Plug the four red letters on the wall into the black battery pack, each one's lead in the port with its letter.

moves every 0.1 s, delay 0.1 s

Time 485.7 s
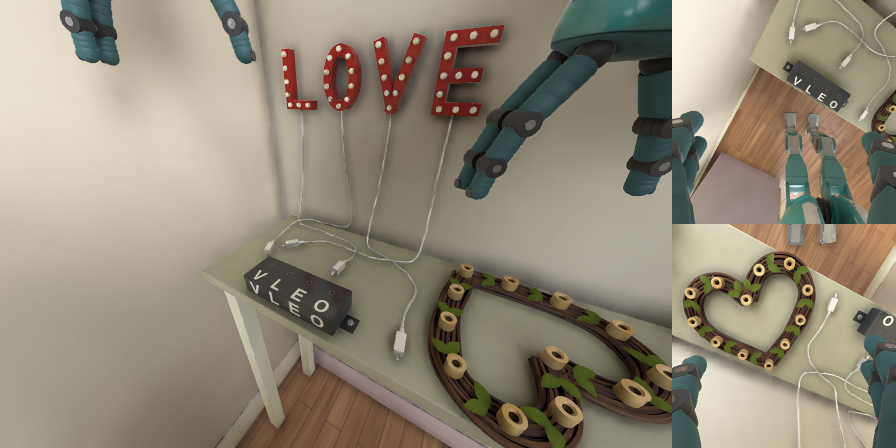C531 R548517298500600501400500502126t500425646i512574647m488574647e615467263 L457489319499600500600501498126t500575645i512426647m488426647e400442272 E501530

hold
E510500
E535499
E568497
E597496
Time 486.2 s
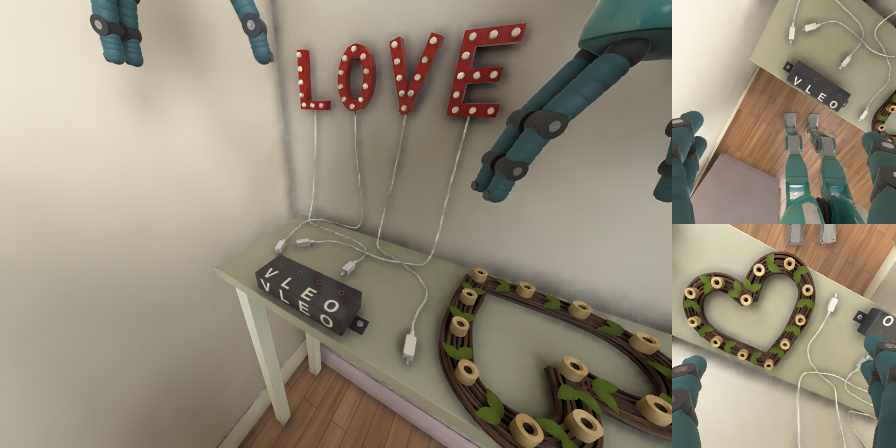C530 R557517291500600501401500514126t500425646i512574647m488574647e618467249 L469489324499600501599501486126t500575645i512426647m488426647e407442284 E508530

E612496
E607496
E584497
hold
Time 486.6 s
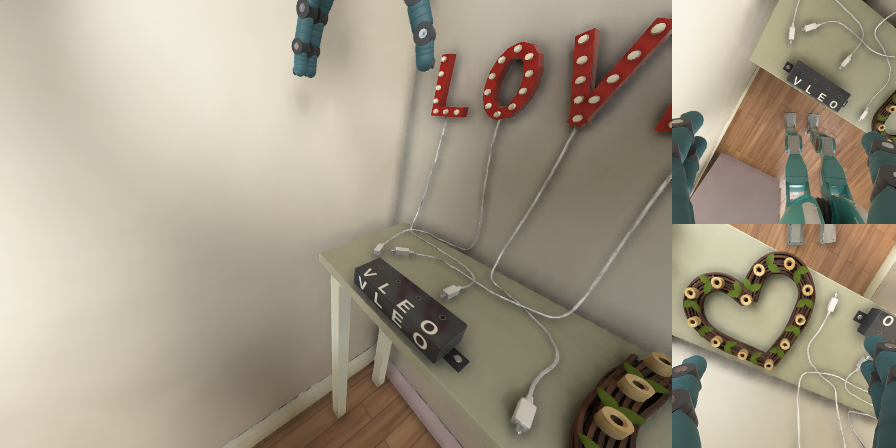C529 R580517260500600501417500556126t500425646i512574647m488574647e616467194 L515490327500600501583501444126t500575645i512426647m488426647e441442319 E534529

hold
hold
hold
hold
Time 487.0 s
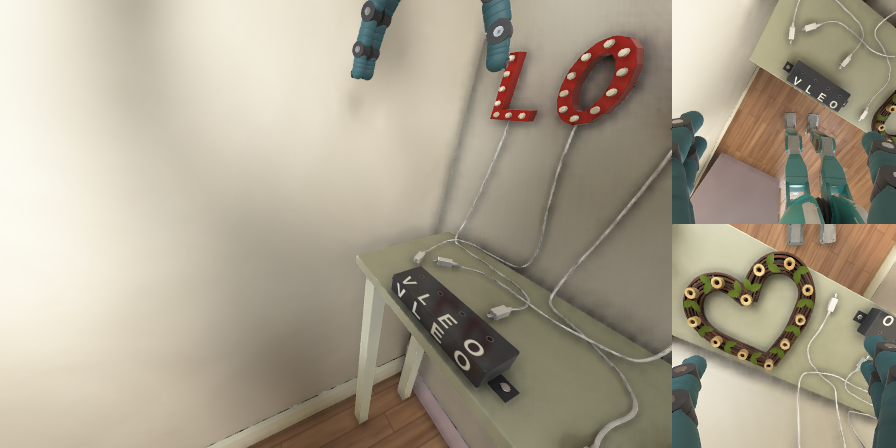C529 R582517253500600501422500562126t500425646i512574647m488574647e613467185 L522490326500600501578501437126t500575645i512426647m488426647e449443323 E539529

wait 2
B500499498
B497497489
B493492474
B488487458
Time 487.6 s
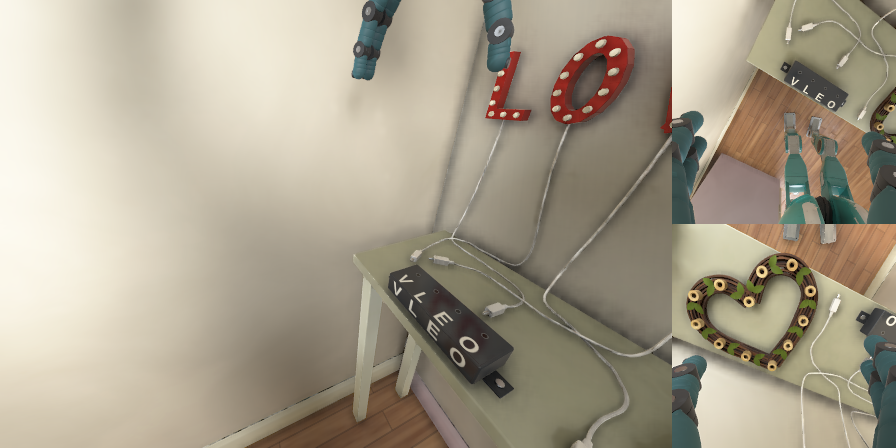C529 R582517253500600500422500562126t500425646i512574647m488574647e613467185 L522490326500600500578500437126t500575645i512426647m488426647e449442323 E539529

B485483445
B483481436
B481480432
B481479432
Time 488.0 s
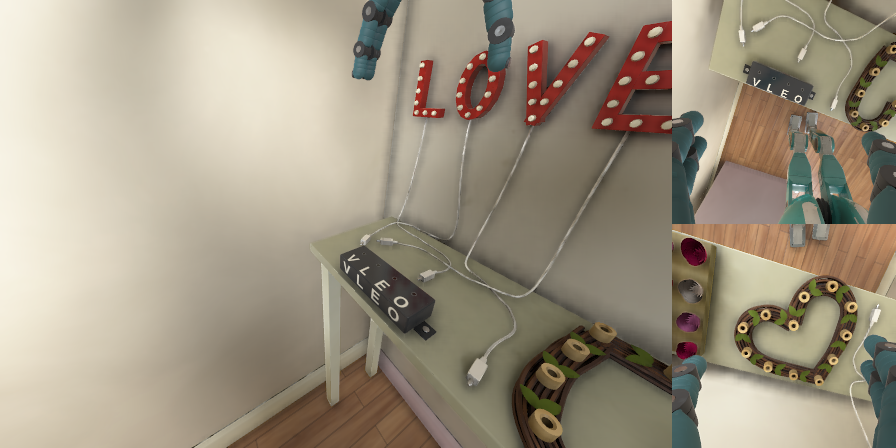C529 R582517253500600501422500562126t500425646i512574647m488574647e613467185 L523490326499600501578501437126t500575645i512426647m488426647e449443323 E539529

B482481436
B485484444
B488487456
B493491471
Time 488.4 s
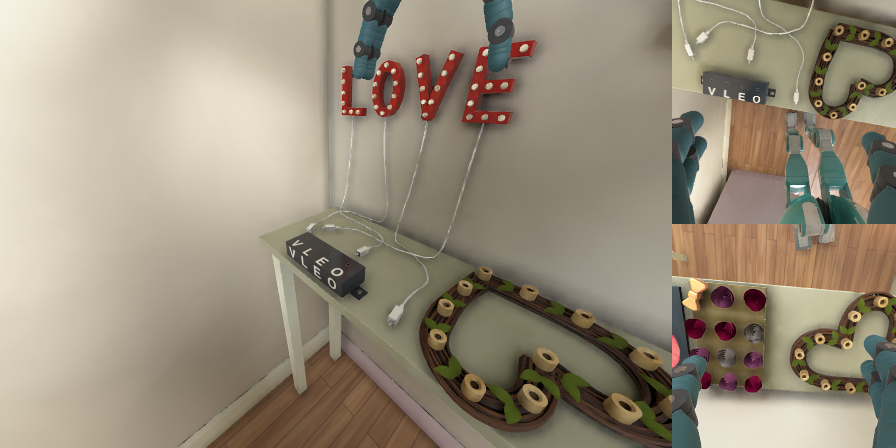C529 R582517253500600501422499562126t500425646i512574647m488574647e613467186 L523490326499600501578501437126t500575645i512426647m488426647e449443324 E539529

B497496488
hold
hold
hold
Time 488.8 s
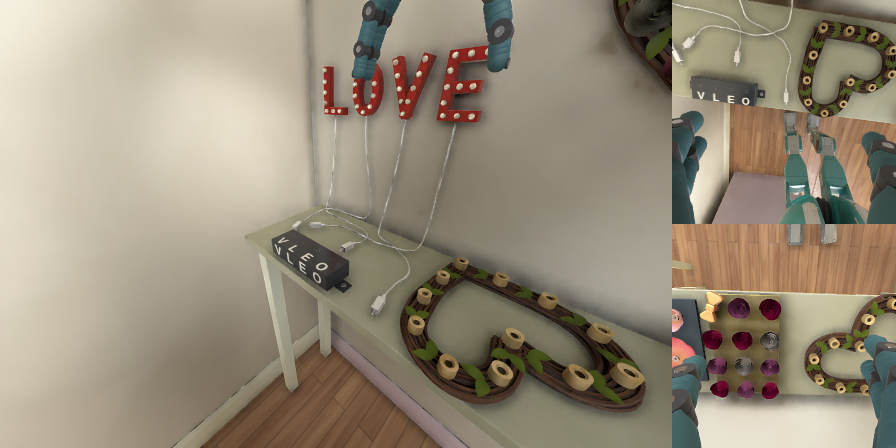C529 R582517253500600501422500562126t500425646i512574647m488574647e613467185 L522490326500600501578501437126t500575645i512426647m488426647e449442323 E539529

hold
hold
hold
hold
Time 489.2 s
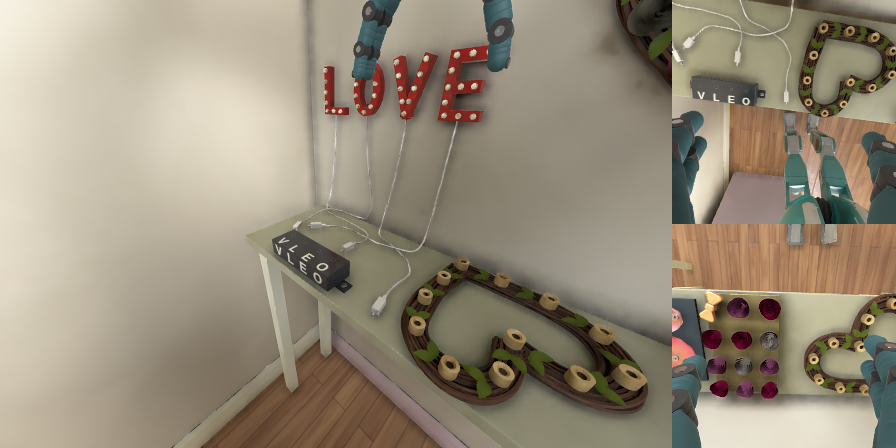C529 R582517253500600501422500562126t500425646i512574647m488574647e613467186 L522490326500600501578501437126t500575645i512426647m488426647e449443323 E539529

L496506507500502500500t500497500i500503500m500503500
L492513514500505500500t500488500i500512500m500512500
L488520519500508500500t500488500i500512500m500512500
L486524523500510500500t500489500i500511500m500511500
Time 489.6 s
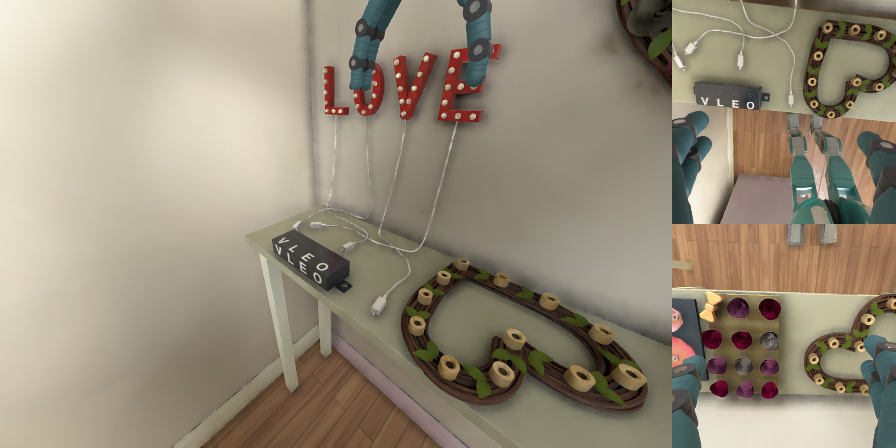C529 R582517253500600501422500562126t500425646i512574647m488574647e613467185 L519495331500600501574501432113t500566646i512436647m488436647e446445324 E539529

L485529526500511500500t500493500i500511500m500511500
L484533528500511499500t500494500i500511500m500511500
L483536529500511500500t500495500i500511500m500511500
L482538530500511500500t500494500i500511500m500511500
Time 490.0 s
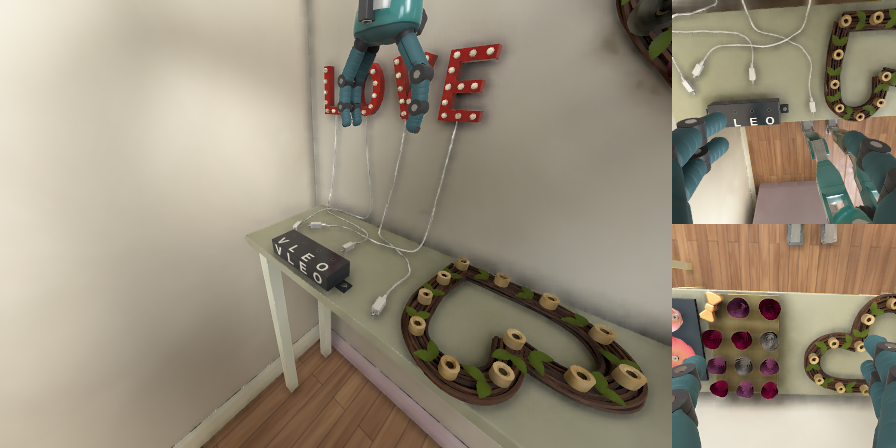C529 R582517253500600501422500562126t500425646i512574647m488574647e613467185 L512509343500600500561500421093t500558646i512448647m488448647e440453326 E539529

L482538530500511500500t500493500i500511500m500511500
L482538531501510500500t500492500i500511500m500511500
L482539531501510499500t500491500i500511500m500511500
L482540530500511499500t500491500i500512500m500512500
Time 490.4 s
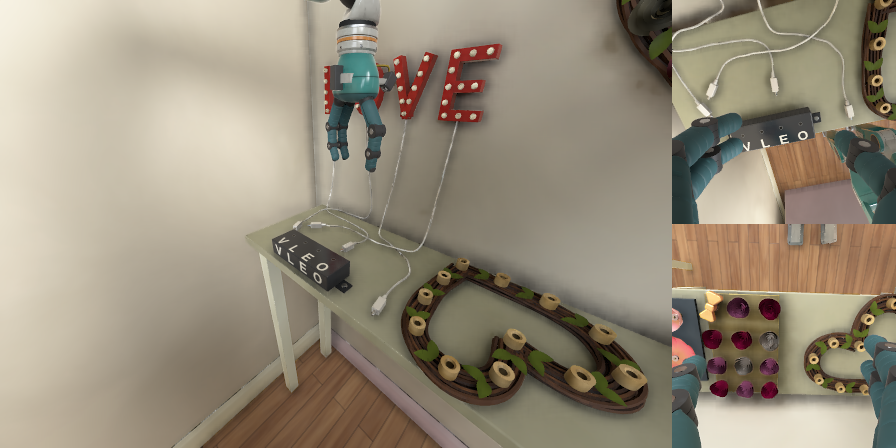C529 R582517253500600501422500562126t500425646i512574647m488574647e613467185 L504526356500600500548500412072t500549646i512460647m488460647e436461327 E539529

L482539530500511500500t500491500i500512500m500512500
L483539530501511500500t500492500i500512500m500512500
L483540529501511500500t500490500i500511500m500511500
L483539528501511500500t500489500i500506500m500506500
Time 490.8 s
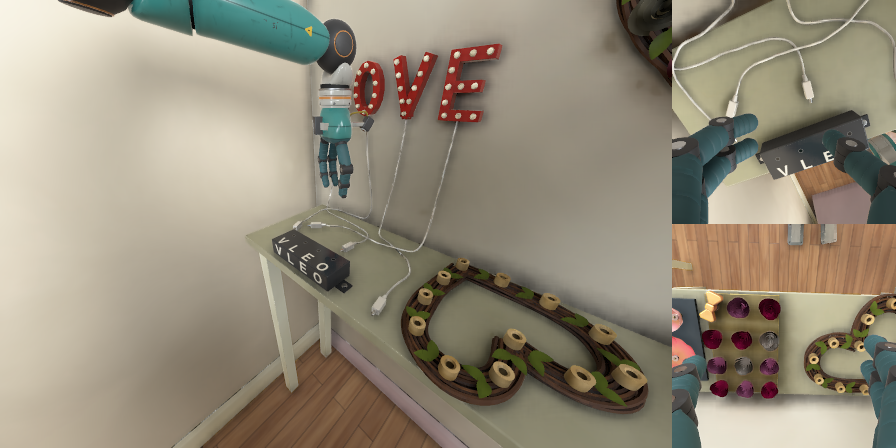C529 R582517253500600501422500562126t500425646i512574647m488574647e613467185 L497544369500600500532500405049t500539646i512474647m488474647e436471328 E539529

L484538527501511500500t500488500i500504500m500504500
L485537526500511500500t500487500
L487533523500510500500t500494498i500507498m500507498
L489528519501509499500t500496500i500501500m500501500
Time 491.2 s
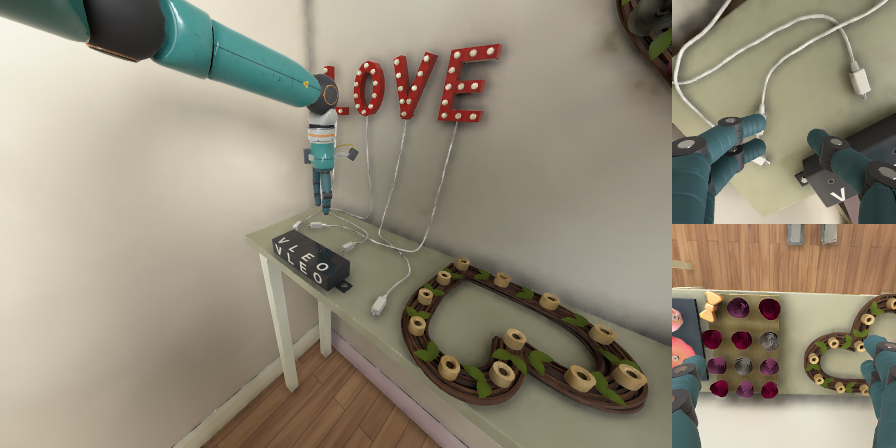C529 R582517253500600501422500562126t500425646i512574647m488574647e613467185 L490559380500600499517499401030t500525646i512478647m488478647e442481327 E539529

L492522514501507500500t500498500
L495516509501505500500
L498509505501503500500
L499504503
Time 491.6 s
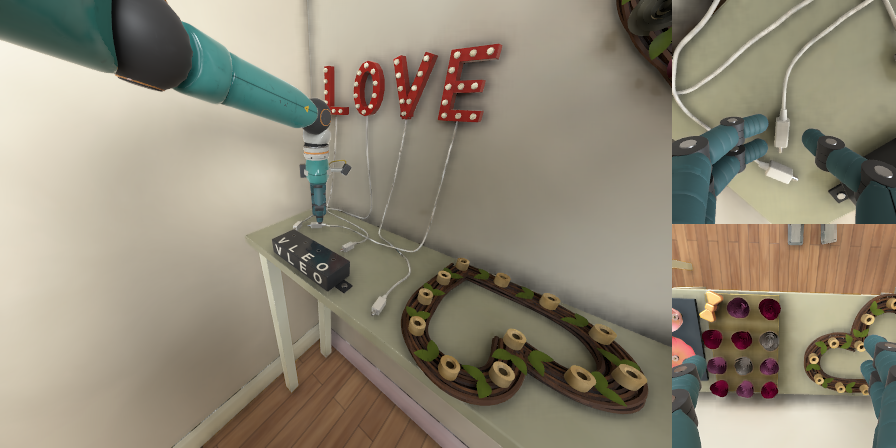C529 R582517253500600501422500562126t500425646i512574647m488574647e613467185 L487567385500600500509500400028t500524646i512479647m488479647e447486326 E539529

L500501501
L500501500500500500500
hold
hold
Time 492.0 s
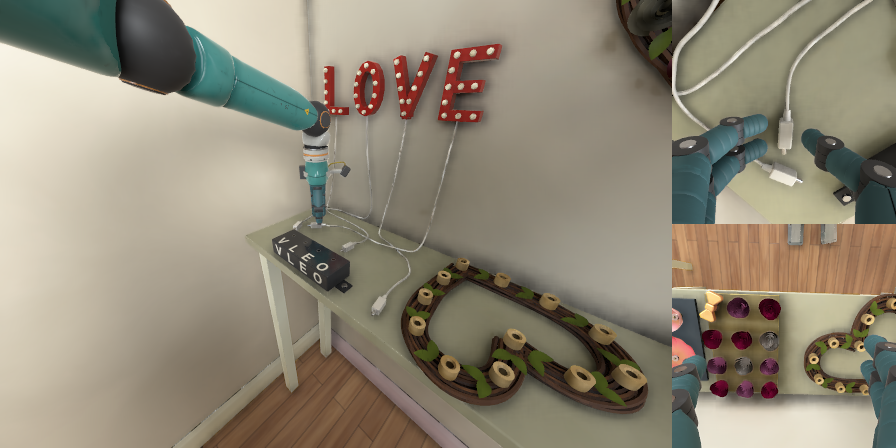C529 R582517253500600501422500562126t500425646i512574647m488574647e613467185 L487567385500600500508500400028t500523646i512478647m488478647e448487325 E539529

Lt500498499i500501499m500501499
L500502499500501500500t500498500i500501500m500501500
L499504498500502500500
L499505498500502500500
L499505499
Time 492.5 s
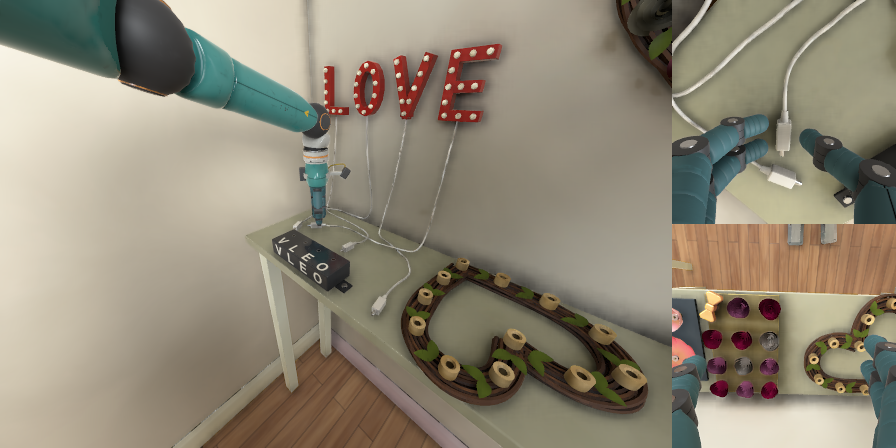C529 R582517253500600501422500562126t500425646i512574647m488574647e613467185 L487569384500600500506500400025t500522646i512479647m488479647e447487325 E539529

L500506499
L500506500
L500505500
L500505500
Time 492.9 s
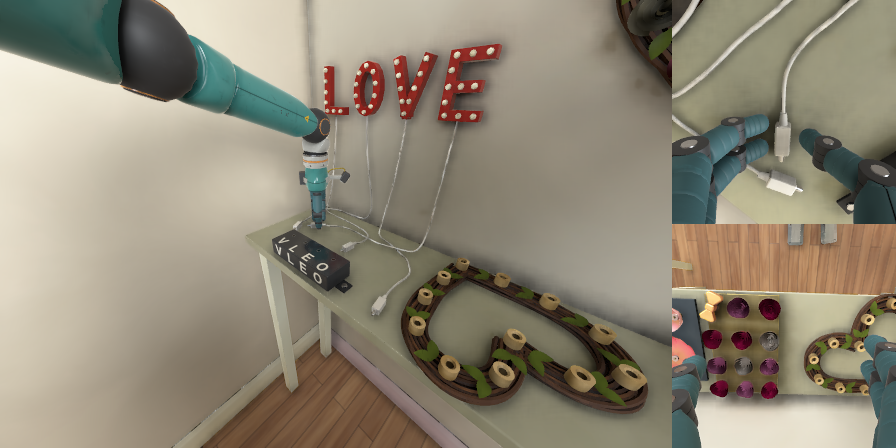C529 R582517253500600501422500562126t500425646i512574647m488574647e613467185 L487571384500600500506500400025t500521646i512479647m488479647e448489325 E539529

L500505500
L500504500
L501503500
L500503500
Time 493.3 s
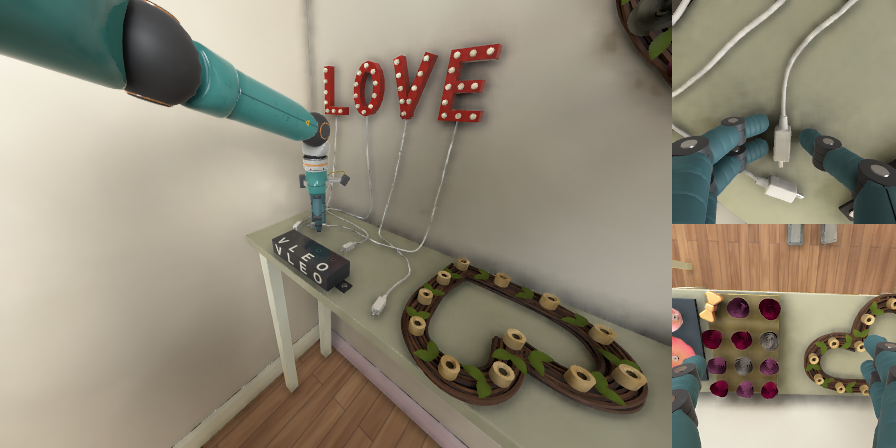C529 R582517253500600501422500562126t500425646i512574647m488574647e613467185 L487573384500600500506500400025t500521646i512479647m488480647e449490325 E539529

L500500500
hold
hold
hold
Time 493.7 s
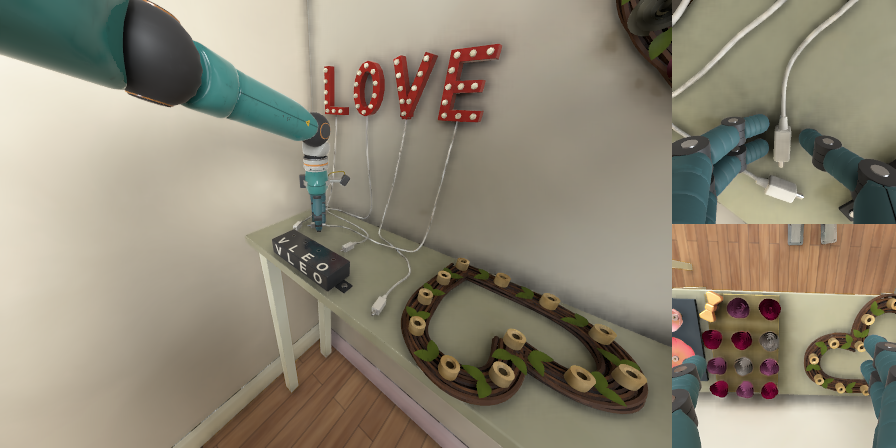C529 R582517253500600501422500562126t500425646i512574647m488574647e613467186 L487573384500600500506500400025t500521646i512480647m488480647e449490325 E539529

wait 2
L501500500t500496500i500504500m500504500
Lt500494500i500506500m500505500
L501500500m500505500
Lt500494500i500506500m500505500
Lt500494500i500506500m500505500
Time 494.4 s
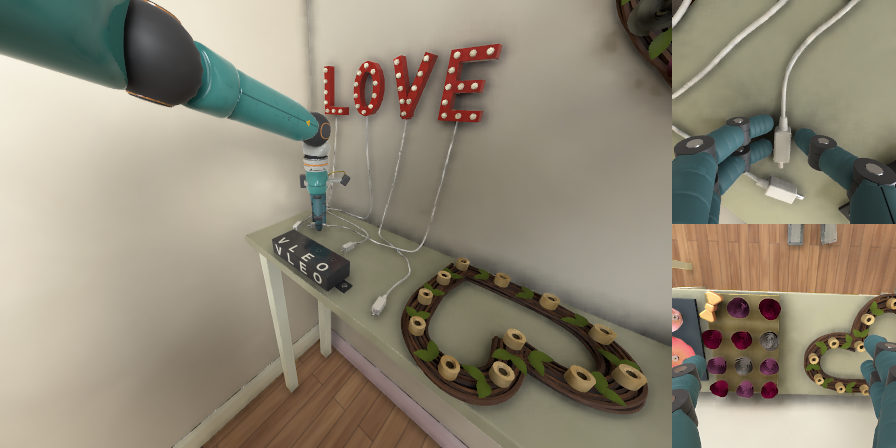C529 R582517253500600501422500562126t500425646i512574647m488574647e613467185 L487573384500600500506500400015t500516646i512485647m488484647e449490324 E539529

Lt500494500i500506500m500505500
Lt500499500i500506500m500501500
Lt500494497i500505498m500505498
Lt500484492i500511494m500512494
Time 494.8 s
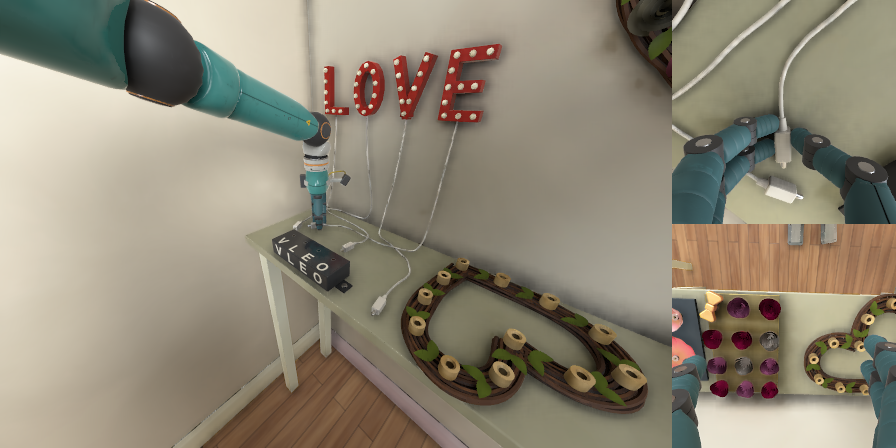C529 R582517253500600501422500562126t500425646i512574647m488574647e613467186 L487573384500600500506500400010t500514647i512488648m488486647e449490325 E539529

Lt500475486i500517490m500519491
Lt500475486i500519491m500520491
Li500519491
L500499500t500476487
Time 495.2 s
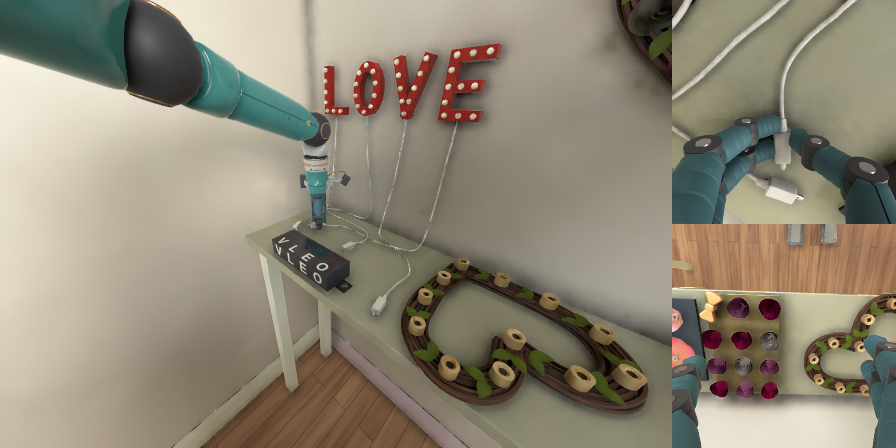C529 R582517253500600501422500562126t500425646i512574647m488574647e613467185 L487573384500600500506500400006t500511645i512490646m488487646e449490324 E539529

L500494500
L500488500
L500486498501499497500
L499487494502498493500
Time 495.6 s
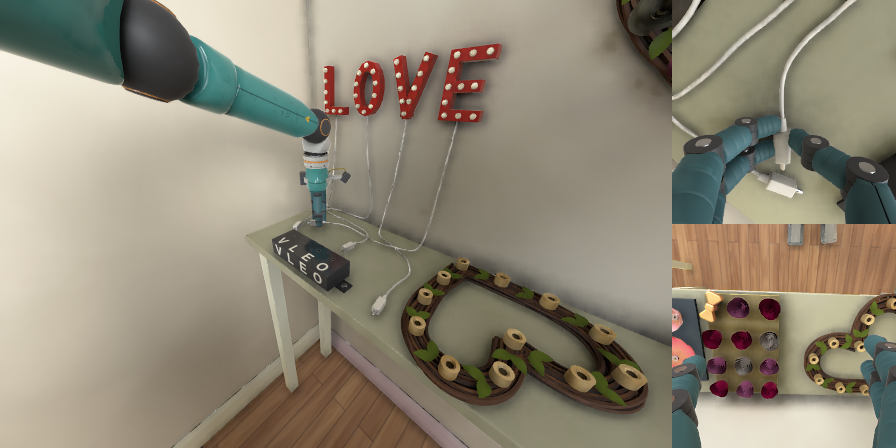C529 R582517253500600501422500562126t500425646i512574647m488574647e613467185 L487569384501600500506500400006t500511645i512490646m488487647e445487326 E539529

L498488491504497488500
L498489489506496484500
L497490486506496483500
L498490484506496483500
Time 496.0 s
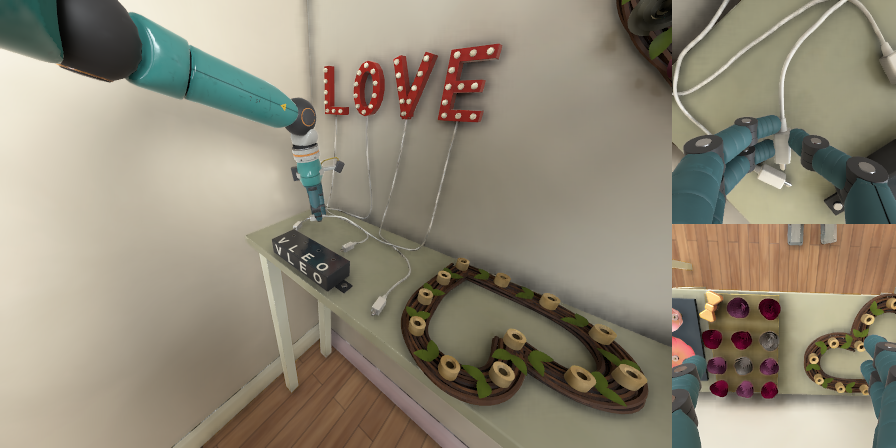C529 R582517253500600501422499562126t500425646i512574647m488574647e613467185 L487564380519598509512506401006t500511645i512490646m488487647e424482325 E539529

L499491482506496483500
L499492481505496483500
L499492481506496483500
L499493480506496483500
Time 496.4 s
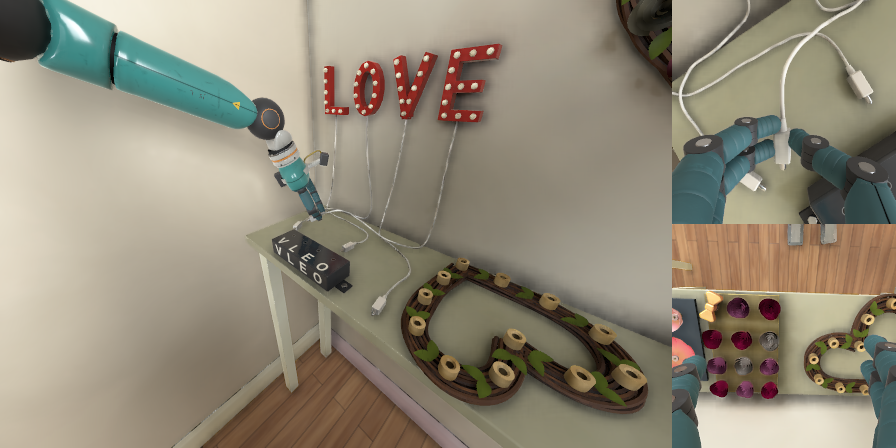C529 R582517253500600501422499562126t500425646i512574647m488574647e613467185 L487560373542589519520512403006t500511645i512490646m488487647e406478320 E539529

L499494479506496483500
L499495480506496484500
L500496480505497485500
L501497480505497485500
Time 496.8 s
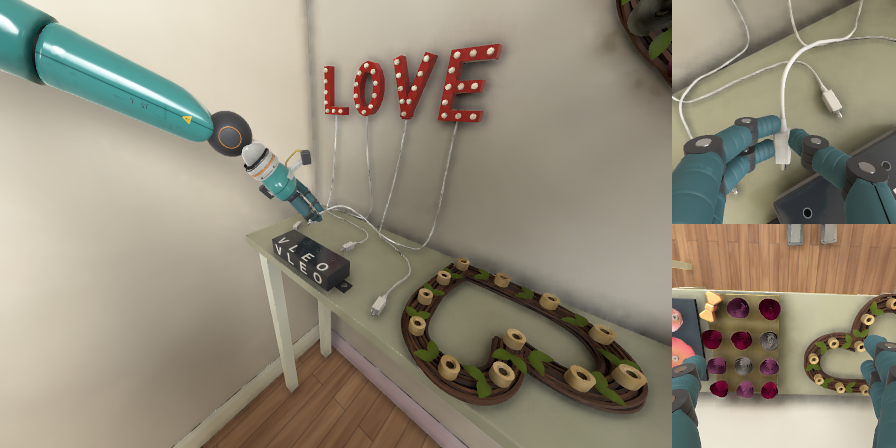C529 R582517253500600501422499562126t500425646i512574647m488574647e613467185 L487557365560574530529515406006t500511645i512490646m488487647e395476314 E539529

L501498480504497485500
L500499481504497486500
L499499483505497486500
L499499483506496485500
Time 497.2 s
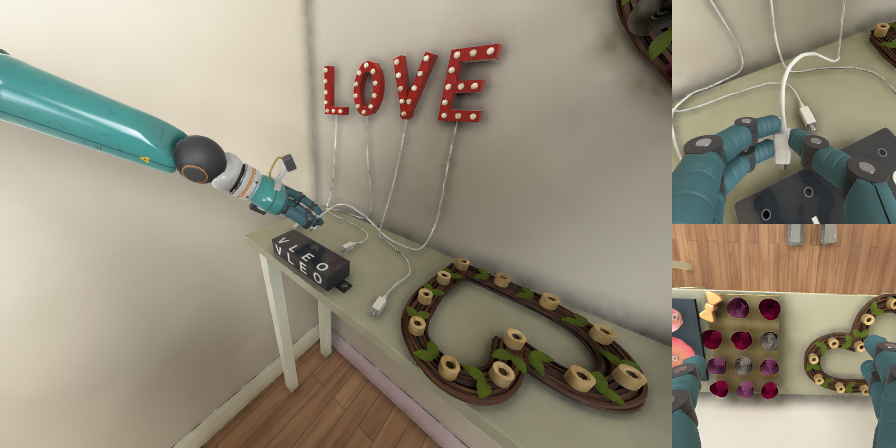C529 R582517253500600501422499562126t500425646i512574647m488574647e613467185 L488556356573557537536514408006t500511645i512490646m488487647e384491303 E539529

L498499484507495484500
L497500484507495483500
L498500484507495483500
L499501485507495484500
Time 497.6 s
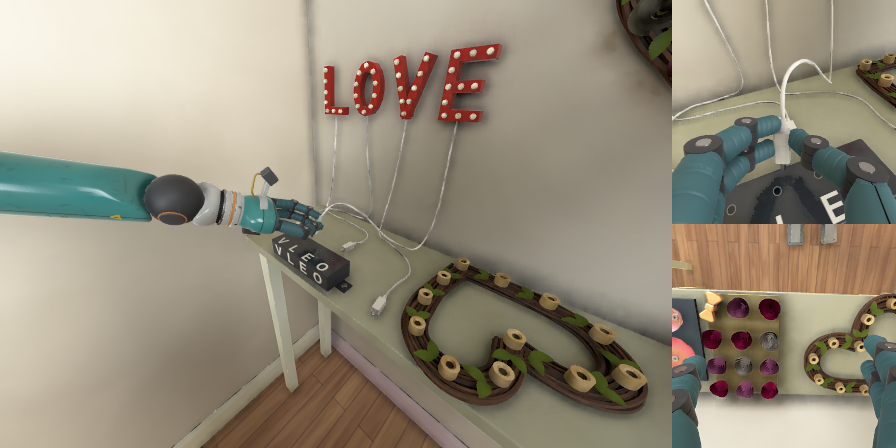C529 R582517253500600501422499562126t500425646i512574647m488574647e613467185 L488555349581534547545513412006t500511645i512490646m488487647e379515282 E539529

L499502486506496484500
L500502487506496484500e510531464
L500502490506496486500
L500502493504497490500
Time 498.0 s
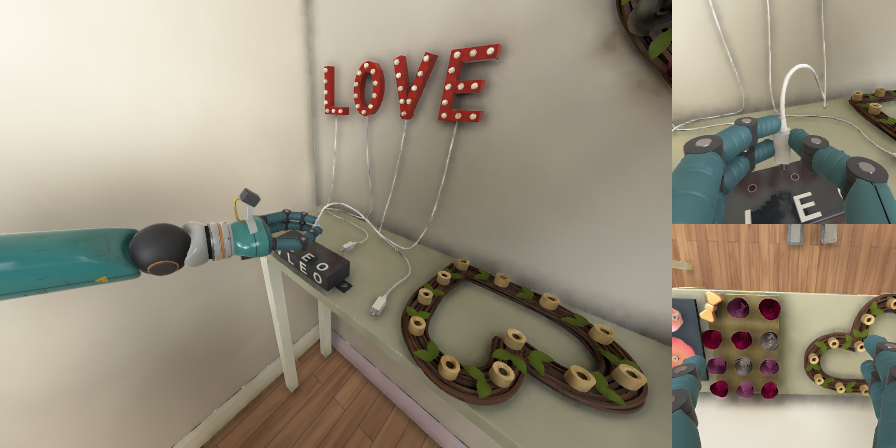C529 R582517253500600501422500562126t500425646i512574647m488574647e613467185 L488555343583510554553509416006t500511645i512490646m488487647e383529266 E539529

L501502496502498493500
L501501498501499496500e502503498
hold
hold
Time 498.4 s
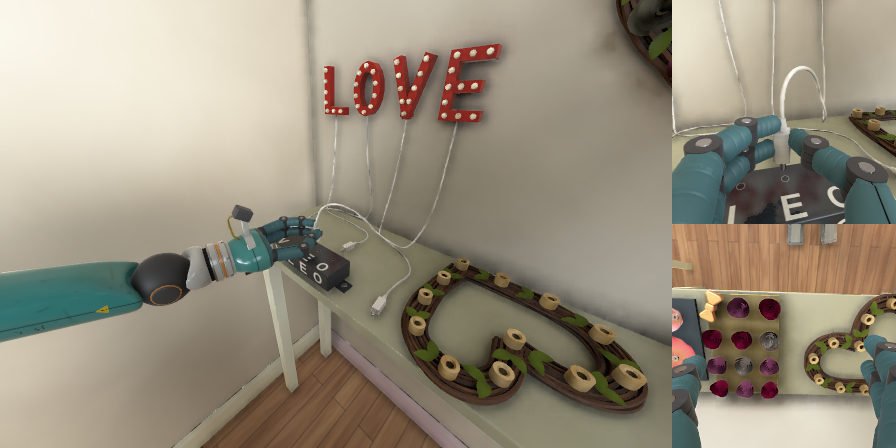C529 R582517253500600501422500562126t500425646i512574647m488574647e613467186 L488555342583501556556507418006t500511645i512490646m488487647e384531264 E539529

L500499500
hold
hold
L500501500501500500500
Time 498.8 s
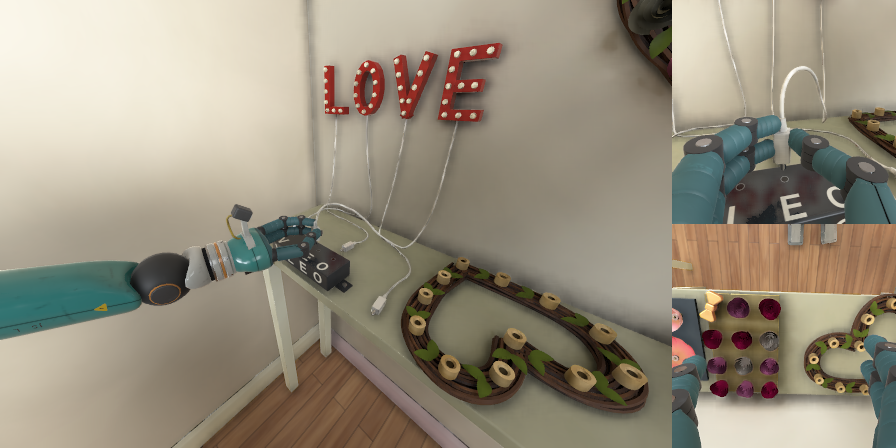C529 R582517253500600501422500562126t500425646i512574647m488574647e613467186 L488555341583501556556507418006t500511645i512490646m488487647e384531264 E539529

L502502500501500499500
L504503501501500498500
L504504501e504501505
L502505500501500500500e502499505
